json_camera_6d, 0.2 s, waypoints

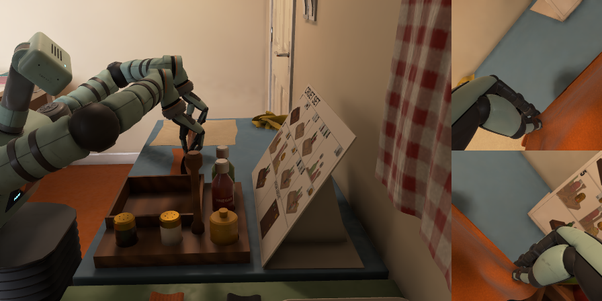R -99 4 1057, -16 92 36, 99 15 7, 0, tips 13 32 105, 19 41 105, 2 41 105. L -100 -77 1263, -17 92 37, -99 -15 -6, 0, tips 14 -31 105, 19 -41 105, 3 -38 105. Base. Camera 482, -2 -93 -37
{"right": {"position": [-0.099, 0.004, 1.057], "rotation": [-0.008, -0.369, 0.929, 0.987, 0.147, 0.067], "gripper": 0.000, "thumb": [0.013, 0.032, 0.105], "index": [0.019, 0.041, 0.105], "middle": [0.002, 0.041, 0.105]}, "left": {"position": [-0.100, -0.077, 1.263], "rotation": [0.002, 0.371, -0.928, -0.986, -0.153, -0.063], "gripper": 0.000, "thumb": [0.014, -0.031, 0.105], "index": [0.019, -0.041, 0.105], "middle": [0.003, -0.038, 0.105]}, "base": [0.000, 0.000, 0.000]}

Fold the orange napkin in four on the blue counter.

{"right": {"position": [-0.082, 0.020, 1.062], "rotation": [-0.008, -0.363, 0.932, 0.983, 0.166, 0.074], "gripper": 0.001, "thumb": [0.015, 0.055, 0.095], "index": [0.016, 0.027, 0.098], "middle": [0.004, 0.035, 0.102]}, "left": {"position": [-0.084, -0.063, 1.269], "rotation": [0.002, 0.370, -0.929, -0.984, -0.165, -0.068], "gripper": 0.000, "thumb": [0.015, -0.054, 0.095], "index": [0.016, -0.026, 0.099], "middle": [0.004, -0.031, 0.101]}, "base": [0.000, 0.000, 0.000]}
